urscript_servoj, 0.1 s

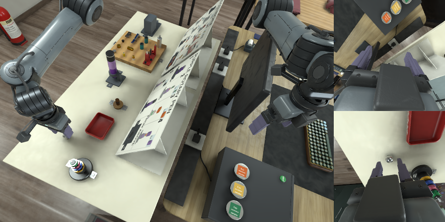R joints 2 24 37 62 -60 -70 -128, 337 -576 935, 0 0 -100, 56 83 0, 44. L joints 35 -12 -20 74 7 -110 17, 573 32 1181, 0 0 -100, 0 -100 0, 94. Torso joints 706. Base. Camera 698 -355 1610, -46 23 -86, 28 95 11
servoj([0.0413, 0.4261, 0.6495, 1.0863, -1.0549, -1.2163, -2.2264]) # right
rq_move(136) # right
servoj([0.6028, -0.2069, -0.3575, 1.2913, 0.1149, -1.9255, 0.3011]) # left
rq_move(0) # left
set_torso([0.706])
set_base([0.000, 0.000, 0.0000])

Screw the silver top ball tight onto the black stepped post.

servoj([0.0392, 0.4323, 0.6314, 1.0717, -1.0320, -1.1979, -2.2361]) # right
set_base([0.000, 0.000, -0.0001])
